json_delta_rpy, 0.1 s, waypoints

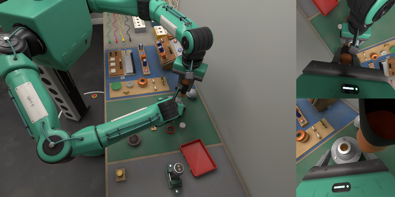R 673 -89 852, 2 70 -72, 100 -4 -1, 98. L 708 -107 1005, 0 0 -100, -99 12 0, 29. Base. Camera 709 -579 1497, -19 59 -78, 95 32 0

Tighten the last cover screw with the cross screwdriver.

{"right": {"position": {"x": 0.4, "y": 1.0, "z": 0.6}, "rotation": {"roll": -0.3, "pitch": -0.1, "yaw": 0.8}, "grip": 1.00}, "left": {"position": {"x": -0.1, "y": 0.4, "z": 12.4}, "rotation": {"roll": 0.1, "pitch": 0.1, "yaw": 3.3}, "grip": 0.00}, "base": {"forward": -0.1, "left": 0.0, "turn_left": 0.0}}
